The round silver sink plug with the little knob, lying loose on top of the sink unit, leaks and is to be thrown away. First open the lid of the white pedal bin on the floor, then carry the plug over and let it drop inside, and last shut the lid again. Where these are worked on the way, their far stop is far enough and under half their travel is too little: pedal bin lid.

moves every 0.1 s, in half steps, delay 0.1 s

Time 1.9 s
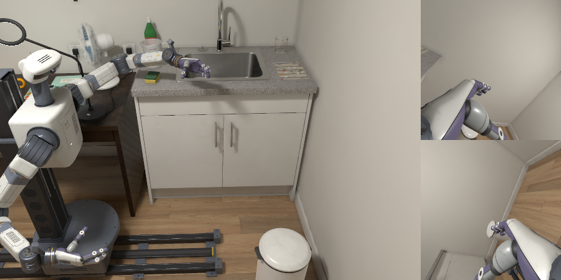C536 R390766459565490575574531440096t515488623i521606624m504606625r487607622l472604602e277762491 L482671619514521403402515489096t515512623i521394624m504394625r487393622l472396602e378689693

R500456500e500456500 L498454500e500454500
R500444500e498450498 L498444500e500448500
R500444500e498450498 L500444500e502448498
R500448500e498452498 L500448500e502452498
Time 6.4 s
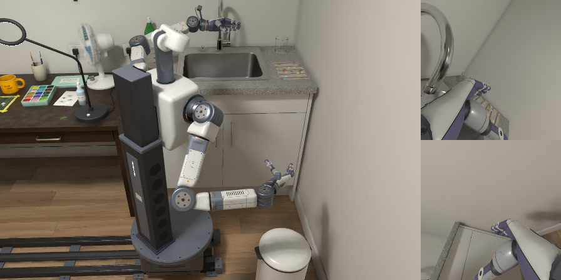C536 R575747546494490599595531509096t515488623i521606624m504606625r487607622l472604602e472744491 L530652725577521440437515424096t515512623i521394624m504394625r487393622l472396602e404670706

hold
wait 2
Lm500502500
Li498500500m500519499r500511501l500502501
Li496500500m500544485r500542494l502524507
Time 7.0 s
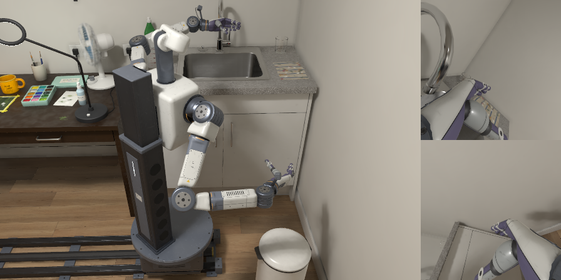C536 R575747546494490599595531509096t515488623i521606624m504606625r487607622l472604602e472744491 L530652725577521440437515424096t515512623i521394624m504394625r487393622l472396602e404670706

Li495500500m502555462r502563467l506554496
Lm502541456r503551448l507561468
Li498500500m502518469l505539455
Ll501511465
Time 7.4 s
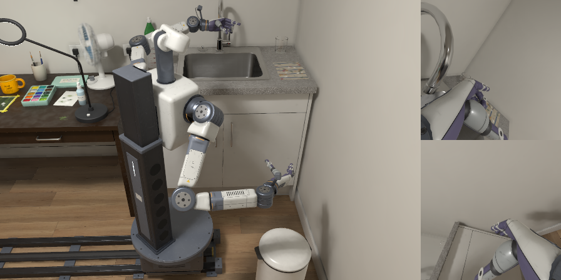C536 R575747546494490599595531509096t515488623i521606624m504606625r487607622l472604602e472744491 L530652725577521440437515424073t515512623i516395624m505452591r489457591l477450598e404670706

Lm500501494l500499484
Lt500499500i500501500m500500495r500499495l500499494
L483500507502496502500t500496501i500504501
L458500515505488505500t500482504i500518504m500500497r500500496l501500497
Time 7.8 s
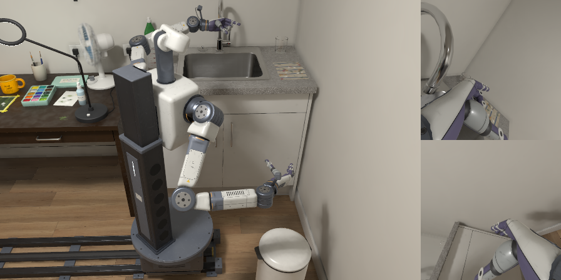C536 R575747546494490599595531509096t515488623i521606624m504606625r487607622l472604602e472744491 L530652725577521440437515424071t515512623i515395624m506457577r490461570l478461562e404670706

L431498525509482509500t500496501i500503501m501500500r500500499l500500499
L412498532510476511500t500499500i499500500m500500501
L403500537510472513500t500502500i500499500m500500501
L397502542510470515500t500488502i500514502m500500498r500499498l501499498
